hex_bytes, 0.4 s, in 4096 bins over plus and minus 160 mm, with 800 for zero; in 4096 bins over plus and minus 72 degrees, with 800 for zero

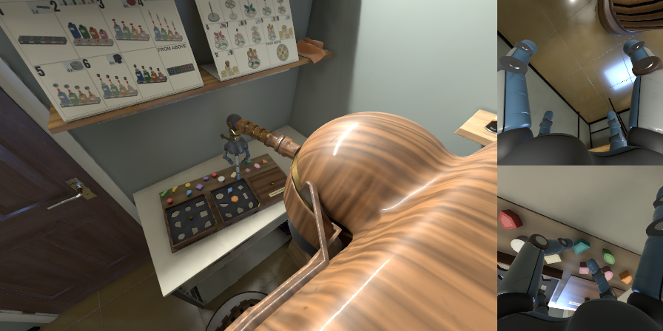R -69 793 766, 1 100 -4, 100 0 9, 46, tips 0 -33 179, 146 0 158, 0 33 179, -143 0 160. L -457 591 -491, 0 100 0, 68 0 73, 195, tips 0 110 179, 110 0 179, 0 -110 179, -110 0 179. Base. Head -47 47. Camera 855, 0 73 68, 100 0 0

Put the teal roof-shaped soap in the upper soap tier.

7FE7FA8E1800800800DBC80086E801800800800800799802800800800800800800800800800000800800800800800800800800800800800800800800800800800
